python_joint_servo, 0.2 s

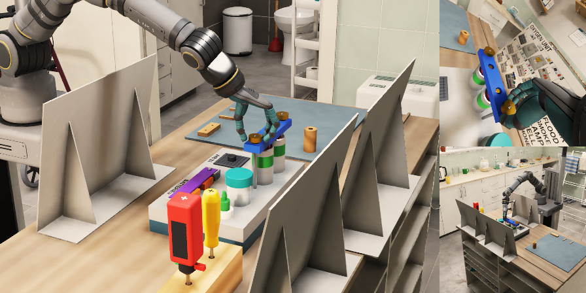R joints 12 41 12 77 25 35 -55, 627 30 179, 0 0 -100, 84 54 0, 31, tips 12 18 104, 20 61 105, 5 61 105. Torso joints 583. Base. Camera 1129 -1123 689, -42 82 -39, 89 45 -1
arm.servo_j([0.216, 0.711, 0.204, 1.351, 0.440, 0.610, -0.968])
arm.gripper.move(0.031)
arm.move_thumb(0.012, 0.018, 0.104)
arm.move_index(0.020, 0.061, 0.105)
arm.move_middle(0.005, 0.061, 0.105)
torso.move(0.583)
base.move(0.000, 0.000, 0.000)

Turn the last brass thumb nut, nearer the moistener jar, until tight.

arm.servo_j([0.228, 0.720, 0.216, 1.341, 0.447, 0.623, -0.987])
arm.gripper.move(0.009)
arm.move_thumb(0.012, 0.027, 0.104)
arm.move_index(0.020, 0.057, 0.105)
arm.move_middle(0.005, 0.056, 0.105)
